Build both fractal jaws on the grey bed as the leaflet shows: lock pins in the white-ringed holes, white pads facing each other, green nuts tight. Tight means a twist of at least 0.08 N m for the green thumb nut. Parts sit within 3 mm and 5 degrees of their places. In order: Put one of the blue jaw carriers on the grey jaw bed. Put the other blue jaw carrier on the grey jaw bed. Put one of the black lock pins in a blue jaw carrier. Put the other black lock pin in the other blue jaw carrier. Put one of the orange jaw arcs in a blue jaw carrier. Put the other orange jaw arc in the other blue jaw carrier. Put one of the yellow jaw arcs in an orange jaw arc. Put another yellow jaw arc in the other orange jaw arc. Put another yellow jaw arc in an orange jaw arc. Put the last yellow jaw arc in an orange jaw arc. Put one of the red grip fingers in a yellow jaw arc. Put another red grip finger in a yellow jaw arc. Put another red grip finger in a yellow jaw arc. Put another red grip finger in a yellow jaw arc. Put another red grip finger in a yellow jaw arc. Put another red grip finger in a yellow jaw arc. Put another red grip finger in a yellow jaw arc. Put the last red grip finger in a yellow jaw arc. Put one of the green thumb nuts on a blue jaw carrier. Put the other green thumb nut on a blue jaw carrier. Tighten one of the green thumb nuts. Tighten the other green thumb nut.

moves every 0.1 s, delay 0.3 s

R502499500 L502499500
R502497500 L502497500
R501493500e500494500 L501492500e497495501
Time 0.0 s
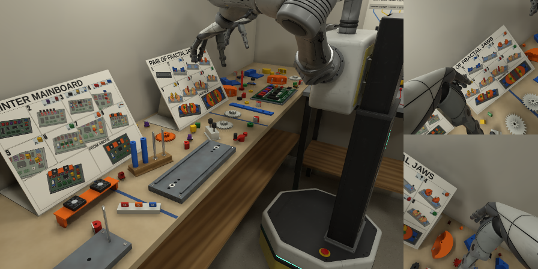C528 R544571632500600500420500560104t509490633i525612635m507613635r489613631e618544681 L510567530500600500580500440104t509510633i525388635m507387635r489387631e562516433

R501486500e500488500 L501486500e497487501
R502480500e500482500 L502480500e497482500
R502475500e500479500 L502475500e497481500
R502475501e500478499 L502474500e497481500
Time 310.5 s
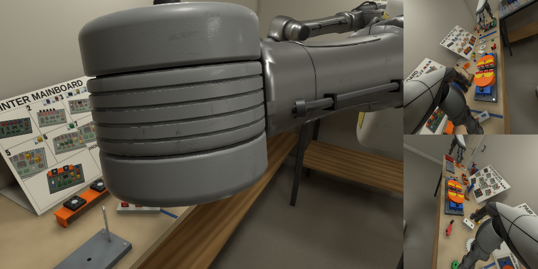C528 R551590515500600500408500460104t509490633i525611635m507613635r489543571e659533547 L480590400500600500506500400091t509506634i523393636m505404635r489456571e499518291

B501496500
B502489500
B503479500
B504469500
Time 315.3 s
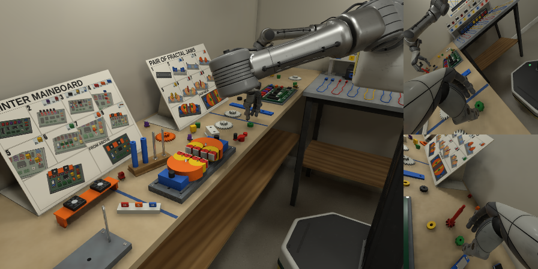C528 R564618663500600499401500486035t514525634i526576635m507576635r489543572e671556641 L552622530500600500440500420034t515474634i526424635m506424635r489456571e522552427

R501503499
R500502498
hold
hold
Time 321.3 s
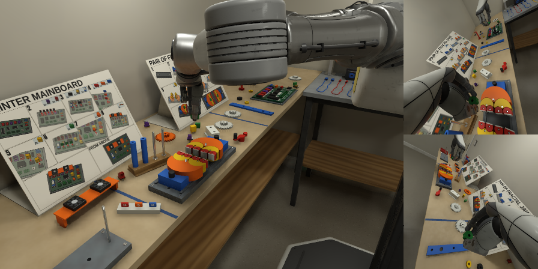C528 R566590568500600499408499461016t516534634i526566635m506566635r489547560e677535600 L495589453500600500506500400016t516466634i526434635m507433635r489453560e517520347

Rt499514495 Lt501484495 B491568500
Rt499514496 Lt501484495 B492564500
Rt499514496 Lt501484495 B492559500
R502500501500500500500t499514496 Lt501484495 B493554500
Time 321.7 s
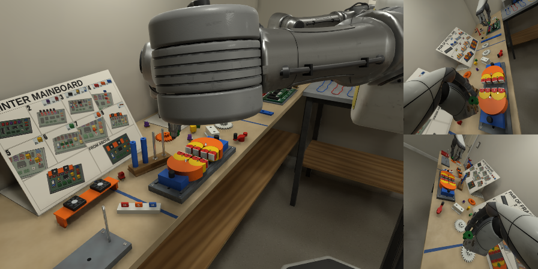C528 R553589540500600500408500461016t516534634i526566635m506566635r489547560e664535572 L482590426500600500506500400016t516466634i526434635m507433635r489453560e504520320

Rt499515496 Lt501484495 B494547500
Rt499515496 Lt501484495 B495540500
Rt499514496 Lt501484495 B496531500
Rt498514495 Lt501484495 B497522500
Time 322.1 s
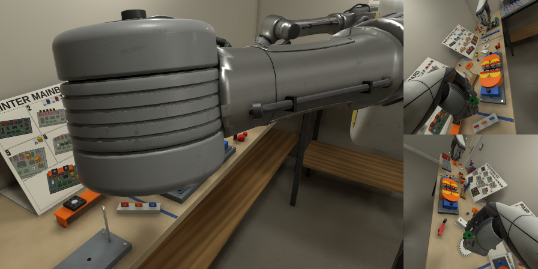C528 R543589518500600500408500461016t516533634i526566635m506565635r489547560e653535549 L472590403500600500506500400016t516466634i526434635m507433635r489453560e493520297

Rt498514495 Lt501484495 B498513500
Rt498514496 Lt501484495
Rt498514496 Lt501484495
Rt498514496 Lt501484495
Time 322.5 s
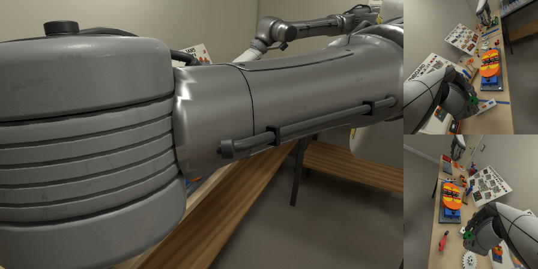C528 R538589507500600500408500461016t516534634i526566635m506566635r489547560e648535536 L467590392500600500506500400016t516466634i526434635m507433635r489453560e487520284

Rt498515496 Lt501484495
Rt498515496 Lt501484495
Rt498514496 Lt501484495
Rt498514495 Lt501484495
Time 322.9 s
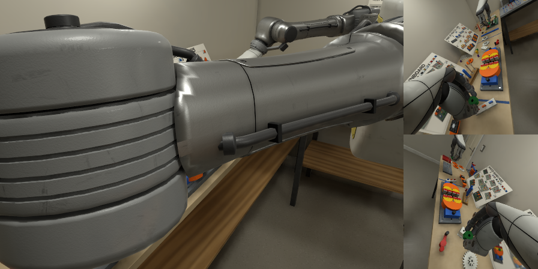C528 R538590507500600500408500461016t516533634i526566635m506565635r489547560e647535535 L467589393500600500506500400016t516466634i526434635m507433635r489453560e487520283

Rt498514495 Lt501484495
Rt498514496 Lt501484495
Rt498514496 Lt501484495
Rt498514496 Lt501484495
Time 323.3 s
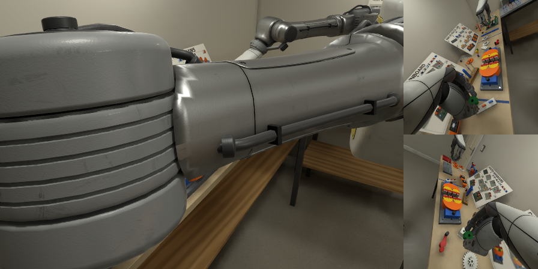C528 R538589507500600500408500461016t516534634i526566635m506565635r489547560e647535535 L467589392500600500506500400016t516466634i526434635m507433635r489453560e487520283

R497501494500490500500t498514496 Lt501484495
R491504486500477500500t498514496 Lt501484495
R486505481500468500500t498514496 Lt501484495
R485506480500466500500t497514496 Lt501484495
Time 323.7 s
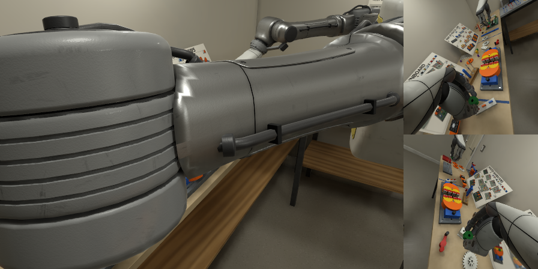C528 R538590507500600500408500460016t516533634i526566635m506565635r489547560e647535535 L467589392500600500506500400016t516466634i526434635m507433635r489453560e487520283

R486506480500466500500t497514496 Lt501484495
R486505480500466500500t497514496 Lt501484495
R486505480500466500500t497514496 Lt501484495
R486505480500466499500t497514496 Lt501484495
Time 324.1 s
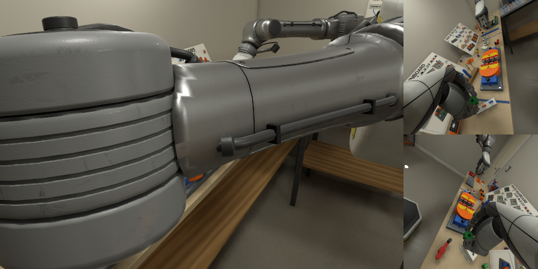C528 R532592499500600500435500424016t516533634i526566635m506565635r489547560e635541537 L467590392500600500506500400016t516466634i526434635m507433635r489453560e487520283

R486506480500466499500t497514496 Lt501484495
R486505480501466500500t497514496 Lt501484495
R486506480501467500500t497514496 Lt501484495
R486505480501467500500t497514496 Lt501484495
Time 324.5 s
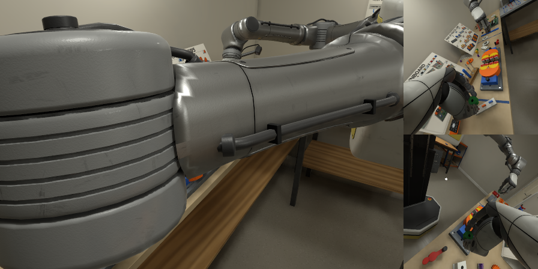C528 R526595491500600499479500402016t516533634i526566635m506565635r489547560e616547535 L467589392500600500506500400016t516466634i526434635m507433635r489453560e487520283

R487506480500466500500t497514496 Lt501484495
R487506480501466500500t497514496 Lt501484495
R486506481501467500500t497514496e452496478 Lt501484495
R486506480501467500500t497514496e454481480 Lt501484495
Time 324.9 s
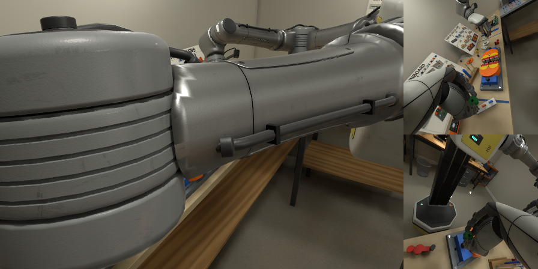C528 R520598483500600500528500404016t516533634i526566635m506565635r489547560e595551530 L467589392500600500506500400016t516466634i526434635m507433635r489453560e487520283

R487506480501467500500t497514496e453470479 Lt501484495i498509497
R487506481501466500500t497514496e454467476 Lt501484495
R487507481500466500500t497514496e457468473 Lt501484495
R487508481500467500500t496514496e457470468 Lt501484495
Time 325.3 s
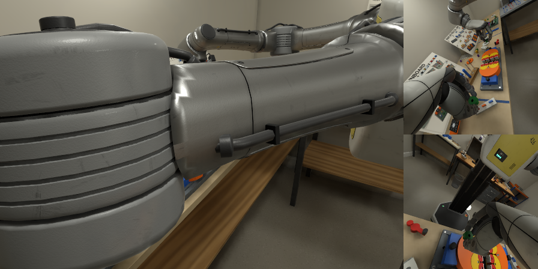C528 R514601475500600500570500429016t516533634i526566635m506565635r489547560e576549521 L467589392500600500506500400016t516466634i526434635m507433635r489453560e487520283

R488511483501470501500t496514496e464475469 Lt501484495
R491514486501476501500t496514496e473486473 Lt501484495
R495514492500484501500t496514496e483494481 Lt501484495
R498511496500492501500t496514496e491497489 Lt501484495
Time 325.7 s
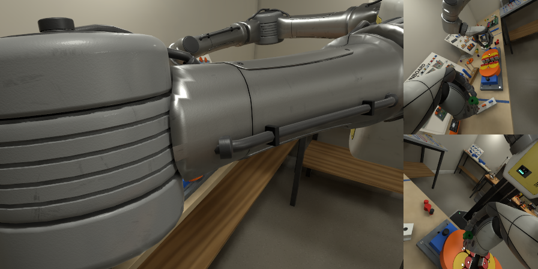C528 R508605467501600500595500470016t516533634i526566635m506565635r489547560e558536511 L467589392500600500506500400016t516466634i526434635m507433635r489453560e487520283

R501508499500497501500t496514496e495500494 Lt501484495
R502506500t496514496 Lt501484495
R501503500t496514496 Lt501484495
R501502500t496514495m500492496 Lt501484495
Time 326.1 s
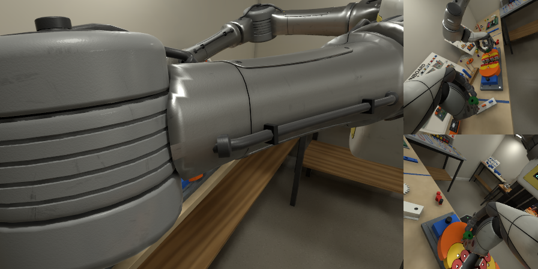C528 R505611463500600501600500490016t516533634i526565635m506565635r489547560e550531502 L467590392500600500506500400016t516466634i526434635m507433635r489453560e487519283

R501501500t496514495 Lt501484495
Rt496514496 Lt501484495
Rt496514496m500493497 Lt501484495
Rt496514496 Lt501484495
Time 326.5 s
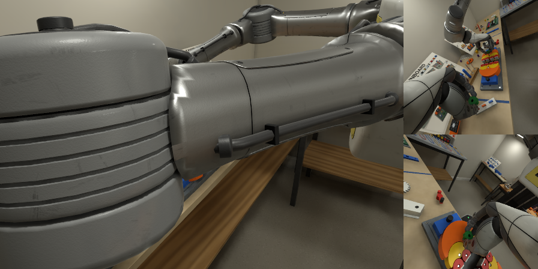C528 R505612463499600501600501490016t516533634i526565635m506565635r489547560e550532502 L467589392500600500506500400016t516466634i526434635m507433635r489453560e487520283

Rt496515495 Lt501484495
Rt496515495 Lt501484495
Rt496515496 Lt501484495
R502499501t496514496 Lt501484495
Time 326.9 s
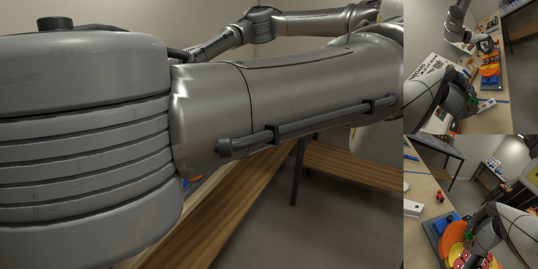C528 R505612463499600501600501490016t516533634i526565635m506565635r489547560e550532502 L467589392500600500506500400016t516466634i526434635m507433635r489453560e487520283

Rt496514496 Lt501484495
R502500501t496514495 Lt501484495
Rt495515495 Lt501484495m499507498
Rt495514496 Lt501484495
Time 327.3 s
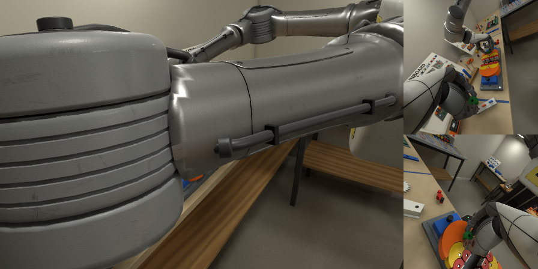C528 R505612463499600501600501490016t516533634i526565635m506565635r489547560e550532502 L467589392500600500506500400016t516466634i526434635m507433635r489453560e487520283

Rt495514496 Lt501484495
R501500501t495514496 Lt501484495
R500501501t495515496 Lt501484495
Rt495515496 Lt501484495
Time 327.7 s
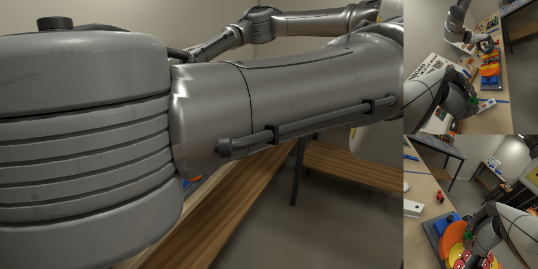C528 R505613464499600501600501490016t516533634i526565635m506565635r489547560e550532502 L467589392500600500506500400016t516466634i526434635m506433636r489453560e487520283

R501500500t495514495 Lt501484495
Rt495514495 Lt501484495
Rt495514495 Lt501484495
Rt495514496 Lt501484495
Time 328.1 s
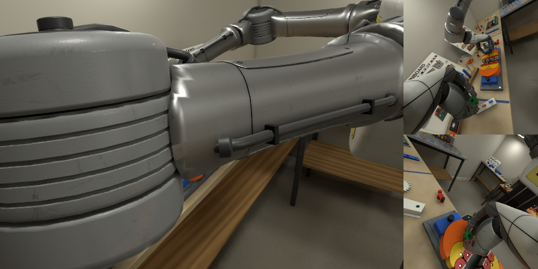C528 R505613464499600501600501490016t516533634i526565635m506565635r489547560e550533502 L467589392500600500506500400016t516466634i526434635m506434636r489453560e487520283

Rt495514496 Lt501484495
R501500501t495514496 Lt501484495
R501502501t495514496 Lt501484495
R501503500t495514496 Lt501484495
R502503500t495514496 Lt501484495
R502502500t495514496 Lt501484495
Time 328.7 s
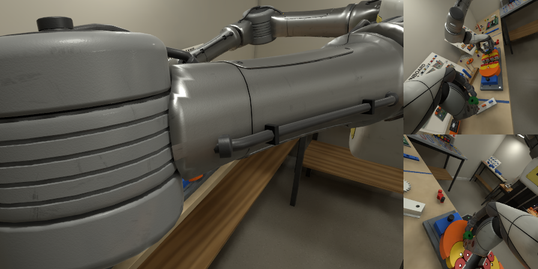C528 R505613464499600501600501490016t516533634i526565635m506565635r489547560e550533502 L467589392500600500506500400016t516466634i526434635m506434636r489453560e487520283

Rt495515495 Lt501484495
Rt495515495 Lt501484495
Rt495515495 Lt500484495
Rt495515495 Lt500484495
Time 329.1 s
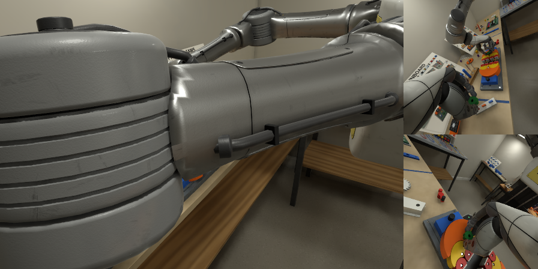C528 R505615464499600501600501490016t516533634i526565635m506565634r489547560e550534502 L467589392500600500506500400016t516466634i526434635m506434636r489453560e487520283

R501500501500506500500t495515495 Lt500484495
R501500501500527500500t495515495e508503509 Lt500484495
R500500501499546500500t494515495 Lt500484495
R501500502499555500500t494515496e524503526 Lt500484495
R501500502499557501500t494514496 Lt500484495
R501500501499557501500t494514496e535498532 Lt500484495m500508497
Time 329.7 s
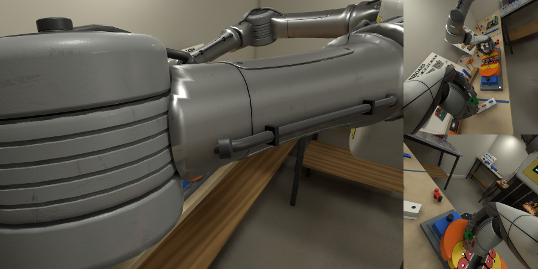C528 R505615464500600501597501475016t516533633i526565635m506565634r489547560e551534503 L467590392500600500506500400016t516466634i526434635m506434636r489453560e487520283

R501500501499554501500t494514496 Lt500484495
R501500501499548501500t494514496e533493525 Lt500484495
R501500501499543501500t494514496 Lt500484495m500507497
R501500501499540501500t494514496e526486517 Lt500484495
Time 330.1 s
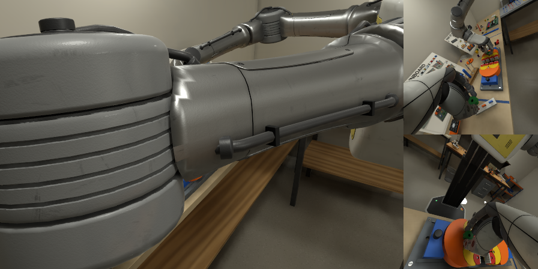C528 R505615464500600501550501413016t516533634i526565635m506565635r489547560e563534516 L467589392500600500506500400016t516466634i526434635m506434636r489453560e487520283

R501500501500538501500t494514496 Lt500484495
R501500501500537501500t494514495 Lt500484495
R501501501500536501500t494514495 Lt500484495
R502501500499533501500t494514495e517501509 Lt500484495
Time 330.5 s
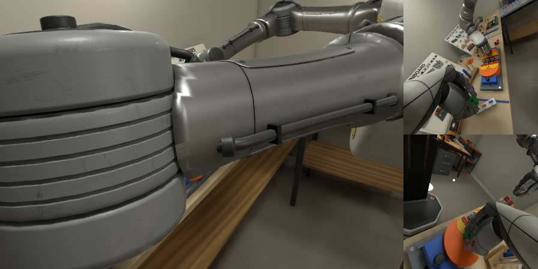C528 R505615464501600501488501401016t516534634i526565635m506565634r489547560e575529525 L467589392500600500506500400016t516466634i526434635m506434636r489453560e487520283

R502500500499531501500t494513496 Lt500484495
R502500500499533502500t494514496 Lt500484495
R502500500500536502500t494514496 Lt500484495
R502501500500538502500t494514496 Lt499484495
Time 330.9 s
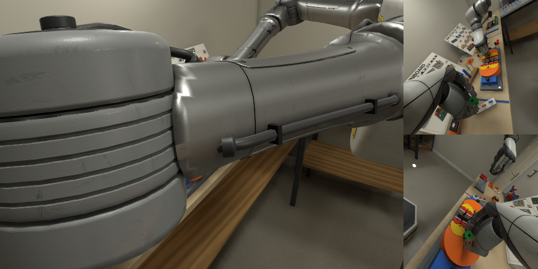C528 R505615464501600501441502419016t516533633i526565635m506565634r489547560e581522528 L467589392500600500506500400016t516466634i526434635m506434636r489453560e487520283

R501500500500538501500t494514496 Lt499484495
R501500499500539501500t494514496 Lt499484495
R500500499500540501500t494514496e493538487 Lt499484495
R501501499501542501500t494515496 Lt499484495
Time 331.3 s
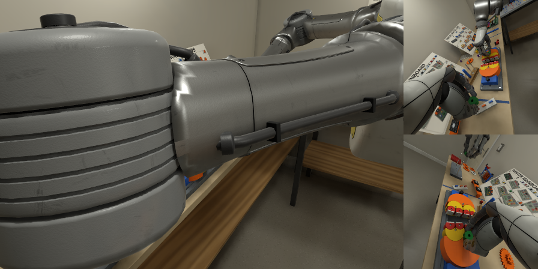C528 R505615464501600500409501458016t516533634i526565635m506565634r489547560e592541531 L467589392500600500506500400016t516466634i526434635m506434636r489453560e487519283

R501500500501544500500t494515495m500494497e476532478 Lt499484495
R501500500501533500500t494515495 Lt499484495
R501500499501516500500t494515496 Lt499484495
R501500500t494515495m500494498 Lt499484495
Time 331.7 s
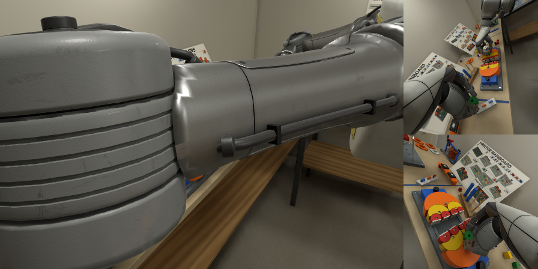C528 R505615464500600499401500514016t516533634i526565635m506565634r489547560e591557526 L467589392500600500506500400016t516466634i526434635m506434636r489453560e487520283

Rt494515495 Lt499484495
Rt494513496i499494498m500495498 Lt499484495
Rt497506499i499497499m500498499 Lt499484495
Rt500499500i499500500m500500499 Lt499484495
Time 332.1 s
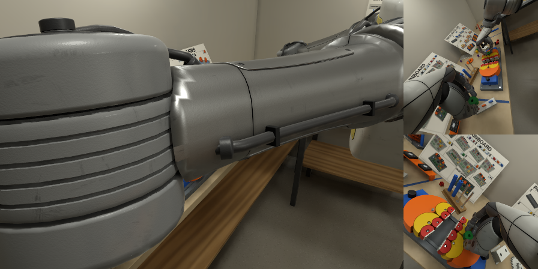C528 R505615464500600500410500543016t516533634i526565635m506565634r489547560e586563522 L467589392500600500506500400016t516466634i526434635m506434636r489453560e487520283

Ri500501500m500501500 Lt499484495
Ri500501500m500501500 Lt499484495
Rt500499500i500501500m500501500 Lt499484495
Rt500499500i500502500m500502500 Lt499484495
Rt499495500i500507500m500508500r500499502 Lt499484495
Rt499494500i500509500m500510501r500498505 Lt499484495
Rt499496500i500506500m500507501r500497507 Lt499484495
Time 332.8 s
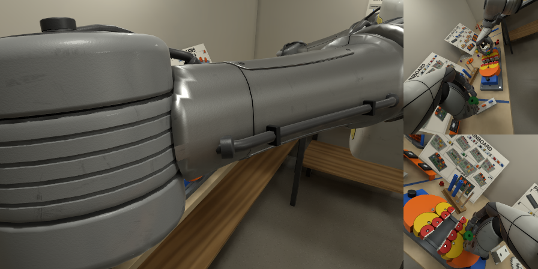C528 R505615464500600500410500543020t515531634i526567635m506567634r489547560e586563521 L467589392500600500506500400016t516466634i526434635m506434636r489453560e487520283

Rt500499500m500502501r500498507 Lt498484495
R501498500r500499505 Lt498484495
R501496500500499500500r500500503 Lt498484495
R501496500500484500500r500500502 Lt498484495
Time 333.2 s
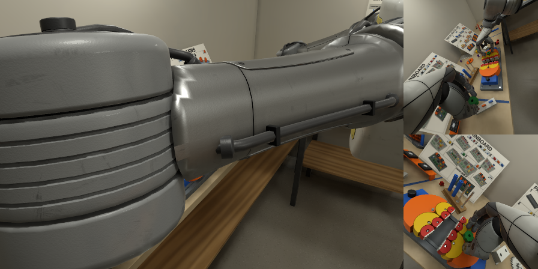C528 R505615464500600500410500543034t514525634i526575635m506576635r489544567e586564521 L467589392500600500506500400016t516466634i526434635m506434636r489453560e487520283

R502496500500463500500e520472520 Lt498484495
R502496501500450500500e523460524 Lt498484495
R502497501499447500500e516455520 Lt498484495
R502499501498446500500 Lt498484495
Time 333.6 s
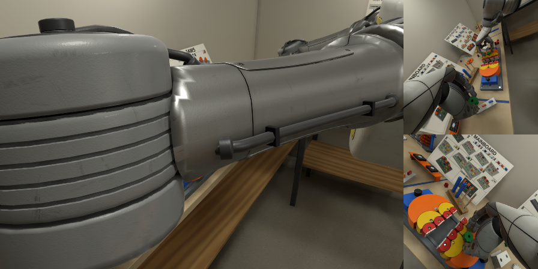C528 R504614464501600501404501528034t514526634i526575635m506576635r489544571e587562523 L467590392500600500506500400016t516466634i526434635m506434636r489453560e487520283

R502499500498447500500e486434506 Lt498485495
R501497501498454501500 Lt498485495
R499496502498463501500e468438489 Lt498484495e499501501
R499497502499468500500e472461487 Lt498484495
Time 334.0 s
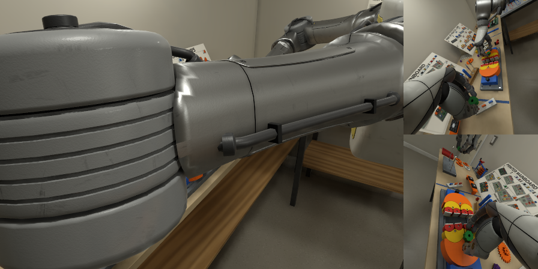C528 R505614464501600502412502453034t514526634i526575635m506576635r489544571e592544531 L467589392500600500506500400016t516466634i526434635m506434636r489453560e487520283

R500498501500467499500e482502491 Lt498484495
R502498499500461499500e488532494 Lt498484495
R503499499499454499500 Lt498485495
R502498499499449499500 Lt498485495
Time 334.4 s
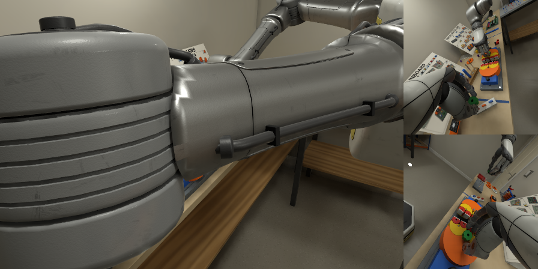C528 R504614464499600501448501415034t514526634i526575635m506576635r489544571e582521528 L467589392500600500506500400016t516466634i526434635m506434635r489453560e487520283

R501498498500447499500e459519473 Lt498484495
R501498498500445499500 Lt498484495
R501499499500445499500e457506466 Lt498485495
R501499499501445499500 Lt497485495
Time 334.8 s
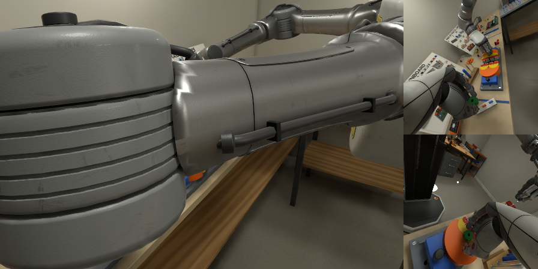C528 R505614464499600500512500401034t514526634i526575635m506576635r489544571e575532524 L467589392500600500506500400016t516466634i526434635m506434635r489453560e487519283

R501499499502445499500t500501500i500499500m500498500e459495462 Lt497485495
R502501500502445499500t501504500i500496500m500495500 Lt497484495
R501501500501450499500m500495500e474496471 Lt497484495
R501502500501469499500t501504500i500496500m500495500 Lt497485495
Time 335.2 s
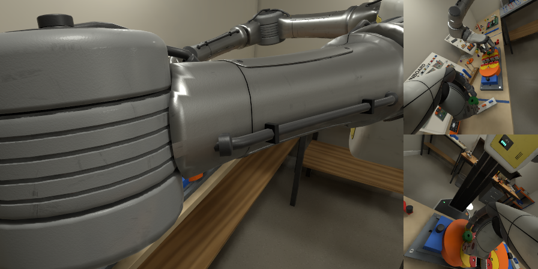C528 R505614464499600499579500438034t514526634i526575635m506575635r489544571e559536512 L467589392500600500506500400016t516466634i526434635m506434635r489453560e487519283

R502501500t500503500i500496500m500495500 Lt497485495
R502501500501498500500t500503500i500496500m500495499 Lt497485495
R501500500501504500500t500503500i500496500m500494499 Lt497485495
R501500500501524500500t500499500i500496500m500499500 Lt497485495
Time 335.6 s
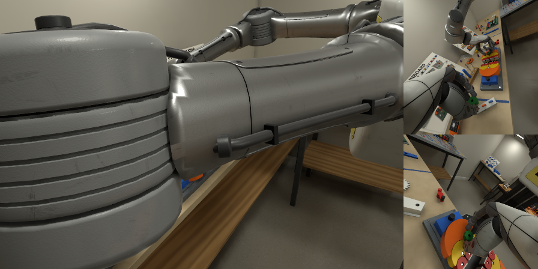C528 R505614464500600499600500490024t515530634i526571635m506569636r489544571e550534502 L467589392500600500506500400016t516466634i526434635m506434635r489453560e487519283

R501500500500545500500i500495500e517504519 Lt497485495
R502501501499555501500t500503500i499499500m500497499 Lt497485495
R502500502499557501500t501511498i498496499m500494498r500500498e532501532 Lt497485495
R501499501499556500500t501516495i498494497m500491496r500500497 Lt497485495
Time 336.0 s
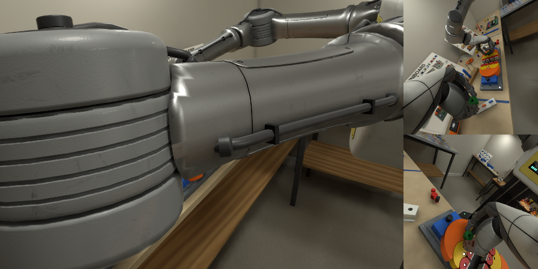C528 R505615464500600501595500469020t515531634i526566636m507567636r489544571e550534503 L467589392500600500506500400016t516466634i526434635m506434635r489453560e487519283

R501499500499555500500t501516495i499492497m500491496r500500497e536495530 Lt497485495
R501499500499549501500t501514496r500500497 Lt497485495
R501498501499543501500t501514496r500500497 Lt497485495
R501498501499540501500t501514496r500500497e526487517 Lt497485495
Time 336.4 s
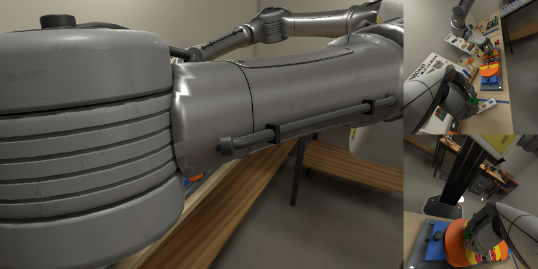C528 R505615464501600501543501410016t516534634i526566635m507567635r489544569e563534515 L467589392500600500506500400016t516466634i526434635m506434635r489453560e487519283

R501499501500539501500t501514496r500500497 Lt497485495
R501499501500537502500t501514496r500501497e515476509 Lt497485495
R501500501500536502500t501514496r500501497 Lt497485495
R502499500499534501500t501514496e517499509 Lt496485495
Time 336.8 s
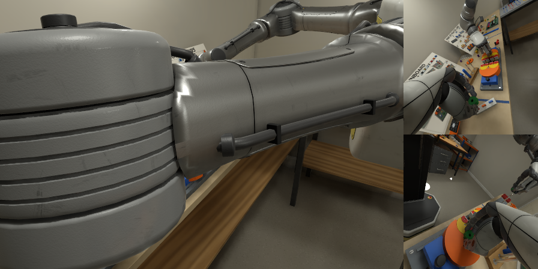C528 R505615464501600501483501402016t516534634i526565635m507566635r489544565e575530524 L467589392500600500506500400016t516466634i526434635m506434635r489453560e487519283

R502500499499532501500t501514496r500501498 Lt496485495
R503501499499533501500t501515496 Lt496485495
R502499500499535502500t501515496r500501499 Lt496485495
R501499500500537502500t501515496r500501499 Lt496485495
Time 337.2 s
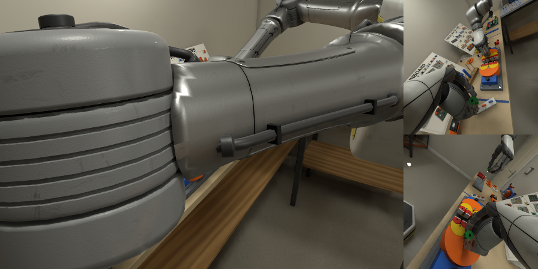C528 R505615464502600501437502422016t516534634i526565635m507566635r489545562e581522528 L467589392500600500506500400016t516466634i526434635m506434635r489453560e487519283

R501499500500538502500t501515495 Lt496485495
R500499499500539502500t501515495 Lt496485495
R500499500501540501500t501515495e494538488 Lt496485495
R501499500501542500500t501515495 Lt496485495
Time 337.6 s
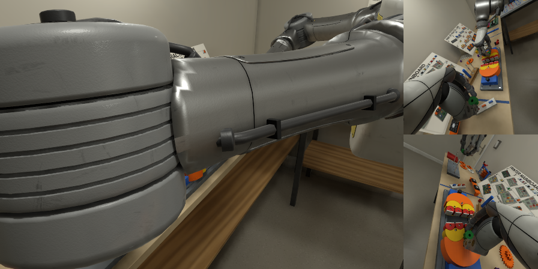C528 R505615464501600500407501462016t516534634i526565635m507566635r489546560e592541531 L467589392500600500506500400016t516466634i526434635m506434635r489453560e487519283

R501499500501545500500t501514496i498494498 Lt496485495
R500499499501535501500t500507498i499497499m500496499e479523481 Lt496485495
R501499499501517501500t500501500i501500500m500501500 Lt496485495
R501499500t500499500i500501500 Lt496485495
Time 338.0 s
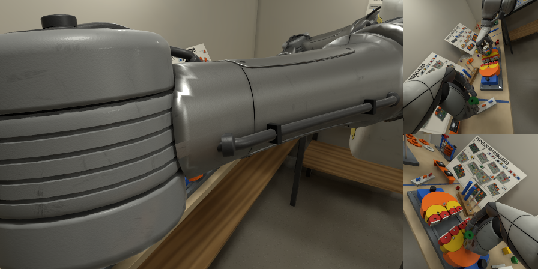C528 R505615464501600499402501520016t516534634i526565635m507566635r489546560e591558526 L467589392500600500506500400016t516466634i526434635m506434635r489453560e487520283

Ri500501500 Lt496485495
Ri500501500m500501500 Lt496485495
Rt500499500i500502500m500502500 Lt496485495
Rt499495500i500506500m500507500r500499501 Lt496485495
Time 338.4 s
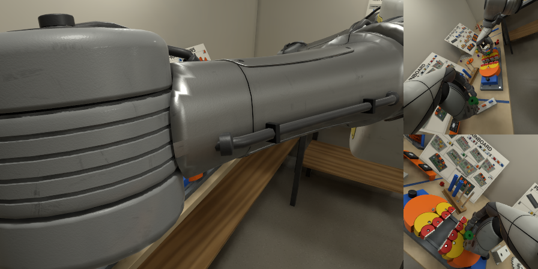C528 R505615464500600499409500542019t515532634i527566635m507567635r489546560e586564522 L467589392500600500506500400016t516466634i526434635m506434635r489453560e487519283

Rt499493500i499508500m500508500r500498505 Lt496485495
Rr500498508 Lt495485495
Rt500499500m500502500r500499508 Lt495485495
Rr500499506 Lt495485495
